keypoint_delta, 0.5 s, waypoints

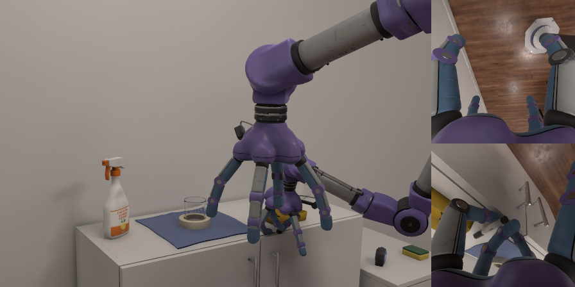R 215 614 1756, -15 96 25, -84 0 -54, 34, tips 0 -27 163, 146 0 157, 0 26 163, 27 0 136. L 102 304 964, 0 100 0, 30 0 95, 195, tips 0 110 179, 110 0 179, 0 -110 179, -110 0 179. Camera 618, 0 17 99, 100 -1 0

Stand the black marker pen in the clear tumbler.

R500500500490499494509499506t500500499i500500500m500488502r500500491 L500500500
